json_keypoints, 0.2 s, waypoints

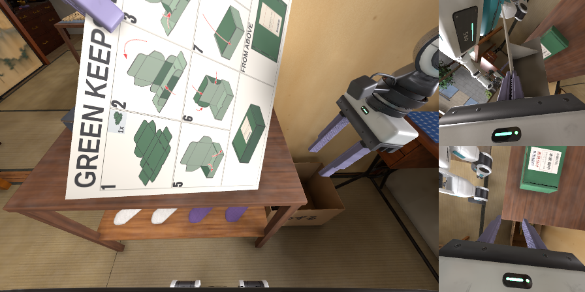R 395 -247 930, 2 21 -98, 100 3 3, 60. L 369 119 1223, -5 -68 -73, 64 54 -55, 3. Base. Head 0 50. Camera 147 0 1275, 64 0 -77, 0 -100 0
{"right": {"points": [392.4, -271.9, 1047.1, 355.0, -248.4, 928.5, 434.9, -245.8, 930.8]}, "left": {"points": [375.0, 200.4, 1310.3, 375.9, 124.6, 1216.6, 361.4, 112.5, 1229.0]}, "base": [0.0, 0.0, 0.000], "head": [0.000, 0.873]}

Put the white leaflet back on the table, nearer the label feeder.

{"right": {"points": [392.3, -271.7, 1047.1, 354.9, -248.3, 928.5, 434.9, -245.7, 930.9]}, "left": {"points": [372.8, 215.5, 1315.5, 365.8, 143.6, 1219.2, 351.2, 134.4, 1229.2]}, "head": [-0.003, 0.872]}
